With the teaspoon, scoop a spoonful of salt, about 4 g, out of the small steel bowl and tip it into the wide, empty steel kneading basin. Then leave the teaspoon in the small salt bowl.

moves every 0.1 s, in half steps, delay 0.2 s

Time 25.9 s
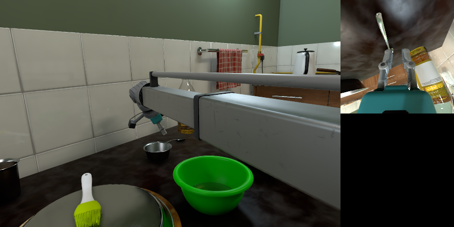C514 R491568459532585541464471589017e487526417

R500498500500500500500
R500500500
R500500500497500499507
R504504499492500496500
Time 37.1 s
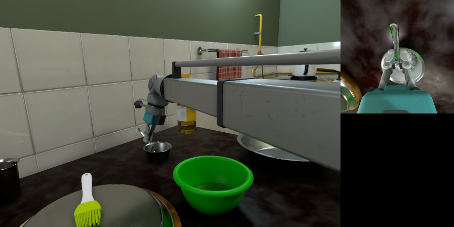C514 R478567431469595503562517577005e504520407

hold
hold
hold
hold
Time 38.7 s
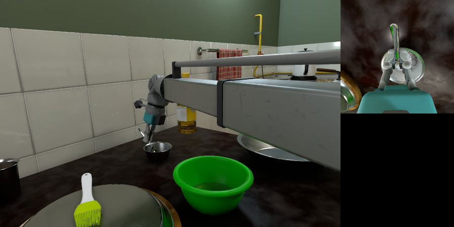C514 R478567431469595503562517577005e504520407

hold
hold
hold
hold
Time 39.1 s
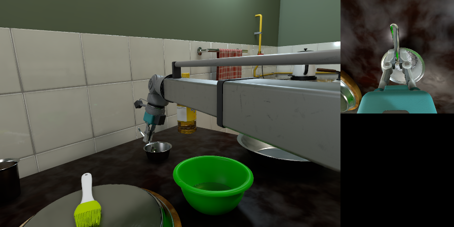C514 R478567431469595503562517577005e504520407

hold
hold
hold
hold
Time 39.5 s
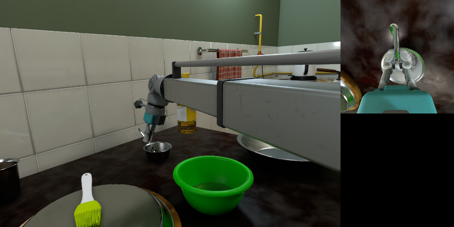C514 R478567431469595503562517577005e504520407

hold
hold
hold
hold
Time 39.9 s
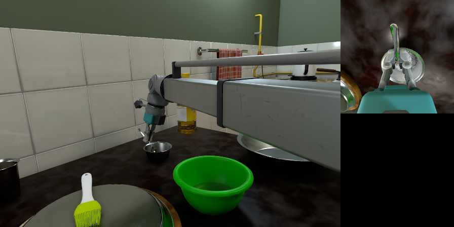C514 R478567431469595503562517577005e504520407

hold
hold
hold
hold
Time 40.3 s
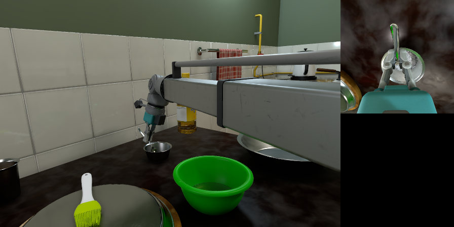C514 R478567431469595503562517577005e504520407

hold
hold
hold
hold
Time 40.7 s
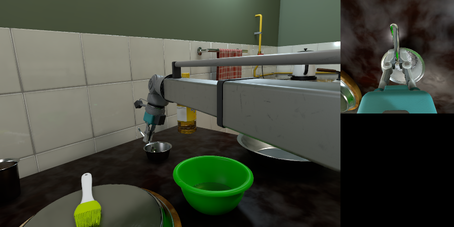C514 R478567431469595503562517577005e504520407

hold
hold
hold
hold
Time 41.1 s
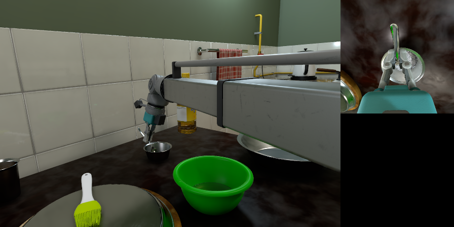C514 R478567431469595503562517577005e504520407

hold
hold
hold
hold
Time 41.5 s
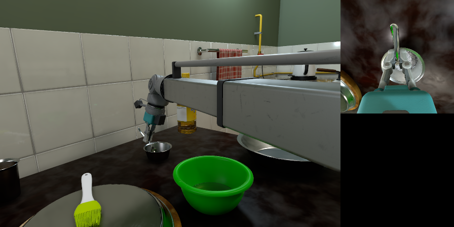C514 R478567431469595503562517577005e504520407

hold
hold
hold
hold
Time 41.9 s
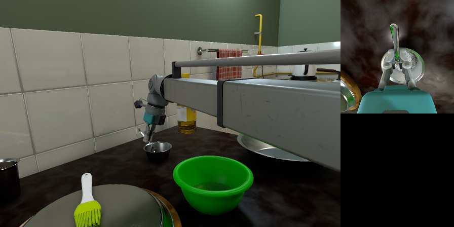C514 R478567431469595503562517577005e504520407

hold
hold
hold
hold
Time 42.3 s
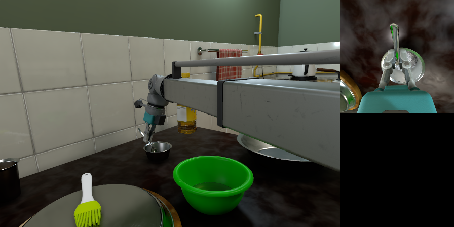C514 R478567431469595503562517577005e504520407

hold
hold
hold
hold
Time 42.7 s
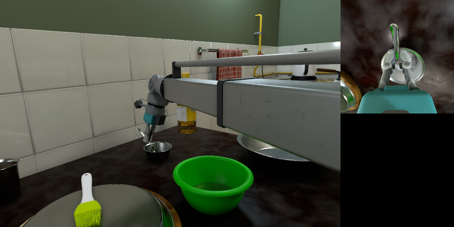C514 R478567431469595503562517577005e504520407

hold
hold
hold
hold
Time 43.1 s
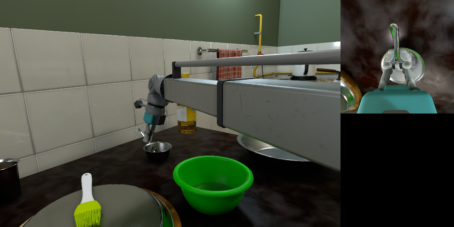C514 R478567431469595503562517577005e504520407

hold
hold
hold
hold
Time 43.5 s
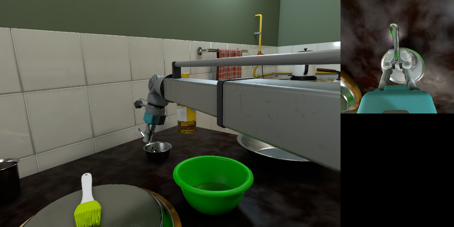C514 R478567431469595503562517577005e504520407

hold
hold
hold
hold
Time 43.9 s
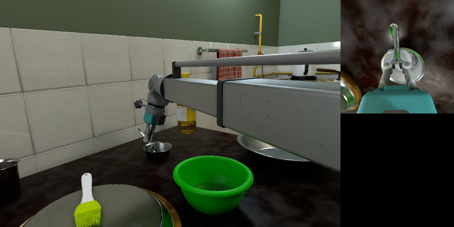C514 R478567431469595503562517577005e504520407

hold
hold
hold
hold
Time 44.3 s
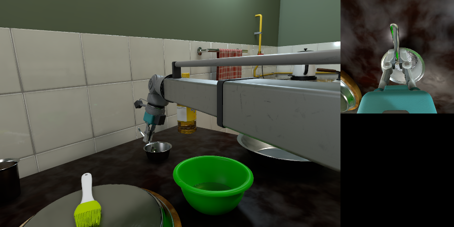C514 R478567431469595503562517577005e504520407

hold
hold
hold
hold
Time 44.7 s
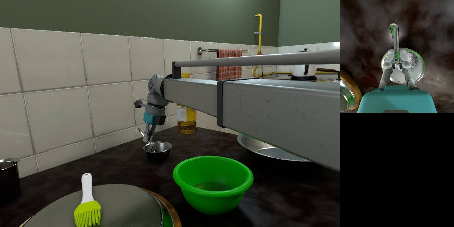C514 R478567431469595503562517577005e504520407

hold
hold
hold
hold
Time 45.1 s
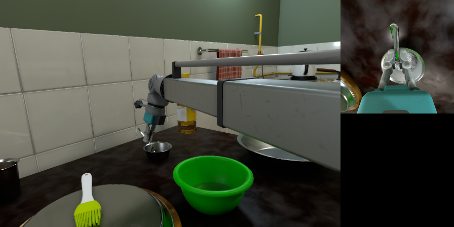C514 R478567431469595503562517577005e504520407

hold
hold
hold
hold
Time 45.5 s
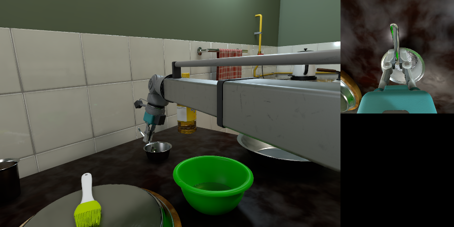C514 R478567431469595503562517577005e504520407

hold
hold
hold
hold
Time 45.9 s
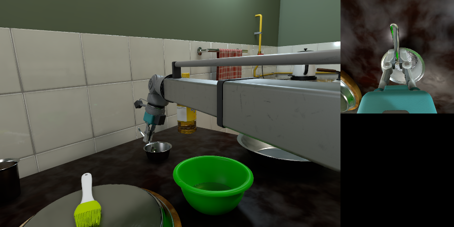C514 R478567431469595503562517577005e504520407

hold
hold
hold
hold
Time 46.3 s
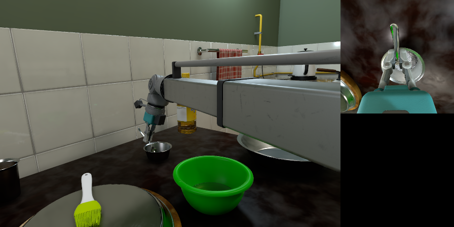C514 R478567431469595503562517577005e504520407

hold
hold
hold
hold
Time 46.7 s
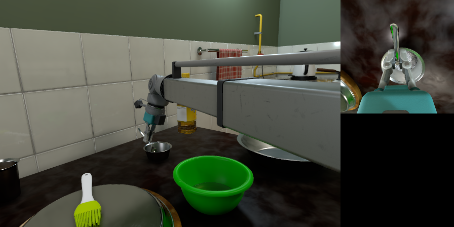C514 R478567431469595503562517577005e504520407

hold
hold
hold
hold
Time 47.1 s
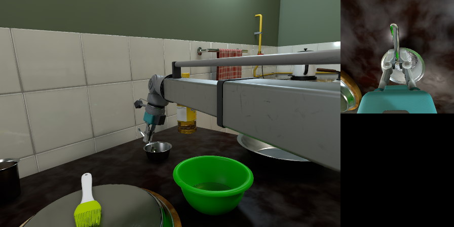C514 R478567431469595503562517577005e504520407

hold
hold
hold
hold
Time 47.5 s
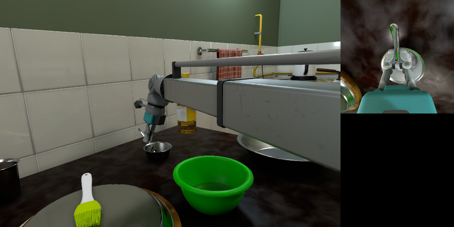C514 R478567431469595503562517577005e504520407

hold
hold
hold
hold
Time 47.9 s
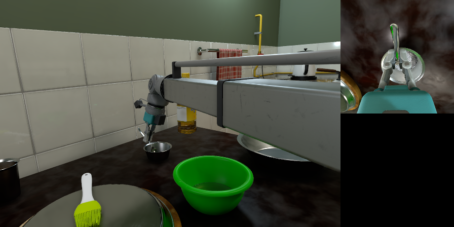C514 R478567431469595503562517577005e504520407

hold
hold
hold
hold
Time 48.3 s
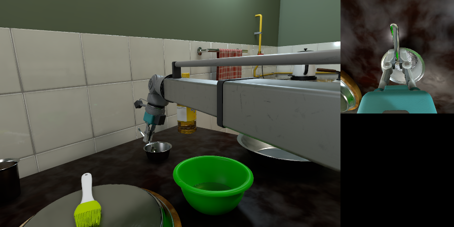C514 R478567431469595503562517577005e504520407

hold
hold
hold
hold
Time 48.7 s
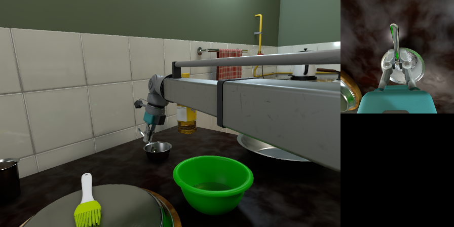C514 R478567431469595503562517577005e504520407

hold
hold
hold
hold
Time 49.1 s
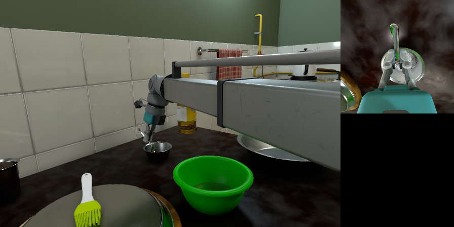C514 R478567431469595503562517577005e504520407

hold
hold
hold
hold
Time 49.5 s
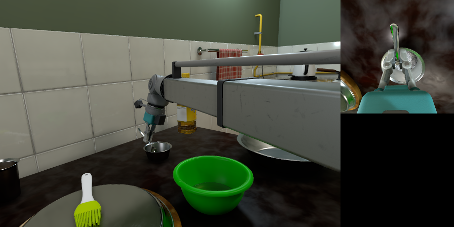C514 R478567431469595503562517577005e504520407

hold
hold
hold
hold
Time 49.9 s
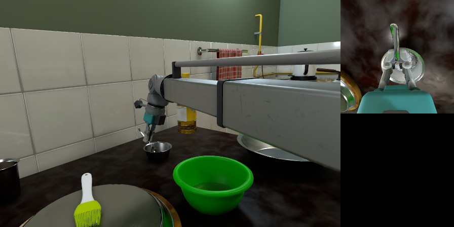C514 R478567431469595503562517577005e504520407

hold
hold
hold
hold
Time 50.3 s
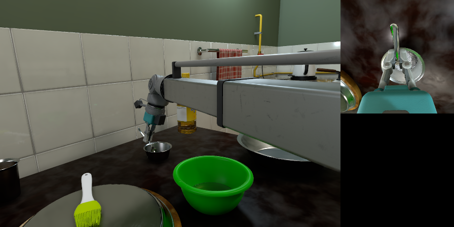C514 R478567431469595503562517577005e504520407

hold
hold
hold
hold
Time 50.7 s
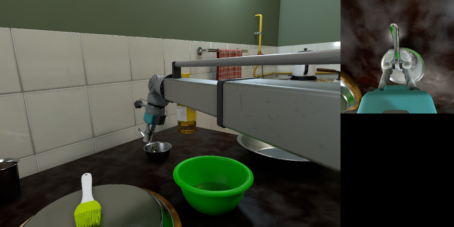C514 R478567431469595503562517577005e504520407

hold
hold
hold
hold
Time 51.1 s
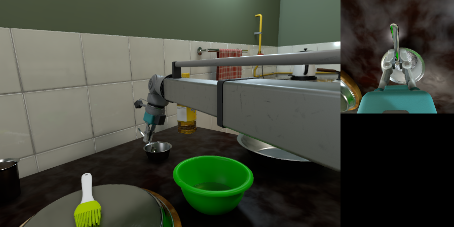C514 R478567431469595503562517577005e504520407

hold
hold
hold
hold
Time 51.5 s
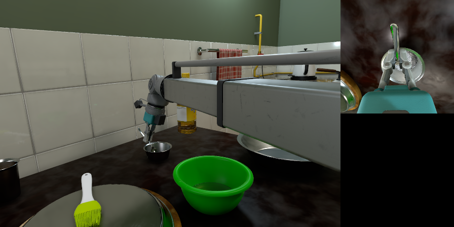C514 R478567431469595503562517577005e504520407

hold
hold
hold
hold
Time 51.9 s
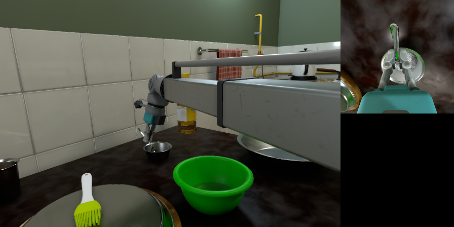C514 R478567431469595503562517577005e504520407

hold
hold
hold
hold
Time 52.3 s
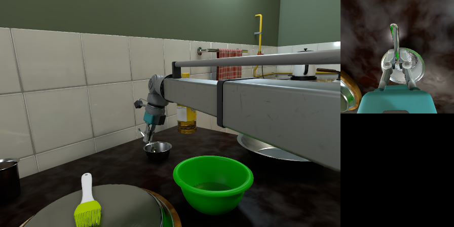C514 R478567431469595503562517577005e504520407

hold
hold
hold
hold
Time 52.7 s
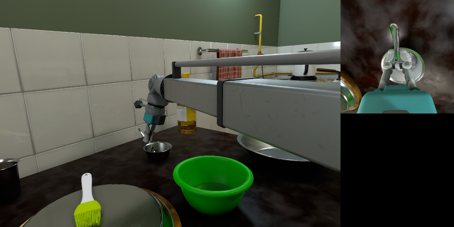C514 R478567431469595503562517577005e504520407

hold
hold
hold
hold
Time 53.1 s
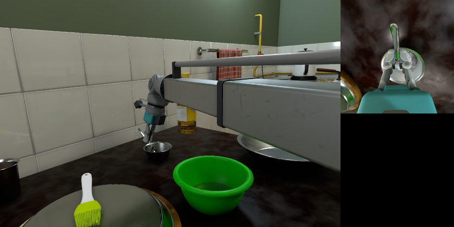C514 R478567431469595503562517577005e504520407

hold
hold
hold
hold
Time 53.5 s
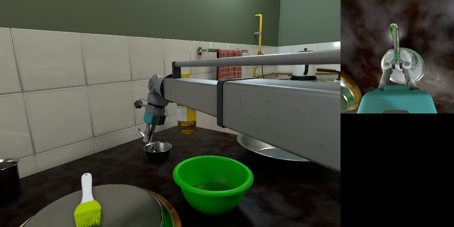C514 R478567431469595503562517577005e504520407

hold
hold
hold
hold
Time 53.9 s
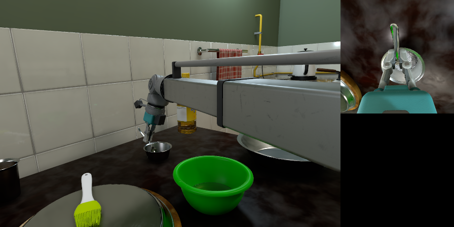C514 R478567431469595503562517577005e504520407

hold
hold
hold
hold
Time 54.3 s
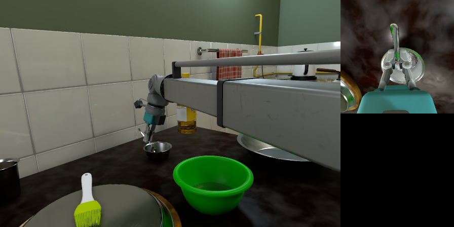C514 R478567431469595503562517577005e504520407

hold
hold
hold
hold
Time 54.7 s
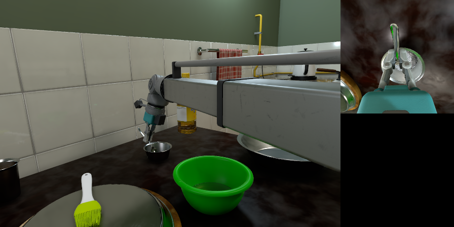C514 R478567431469595503562517577005e504520407

hold
hold
hold
hold
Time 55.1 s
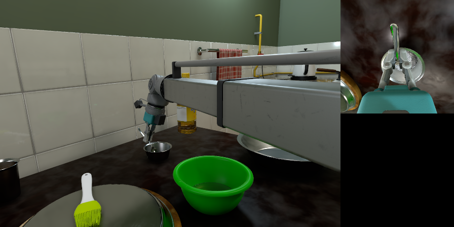C514 R478567431469595503562517577005e504520407

hold
hold
hold
hold
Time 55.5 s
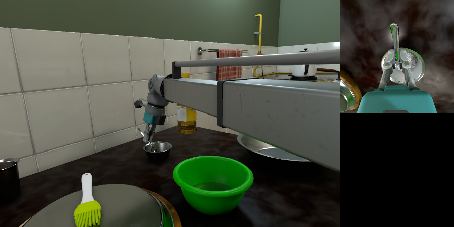C514 R478567431469595503562517577005e504520407

hold
hold
hold
hold
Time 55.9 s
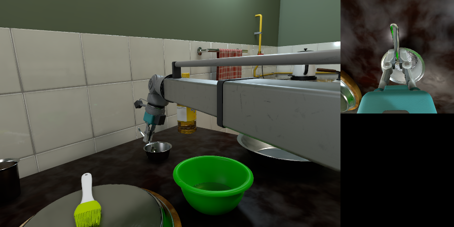C514 R478567431469595503562517577005e504520407

hold
hold
hold
hold
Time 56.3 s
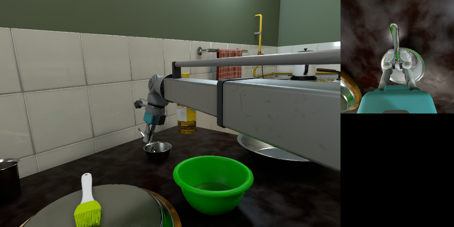C514 R478567431469595503562517577005e504520407

hold
hold
hold
hold
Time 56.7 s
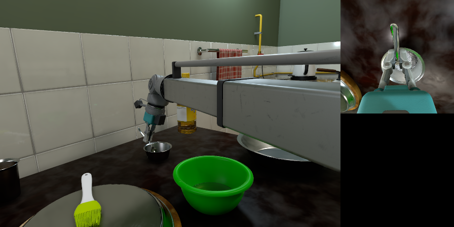C514 R478567431469595503562517577005e504520407

hold
hold
hold
hold
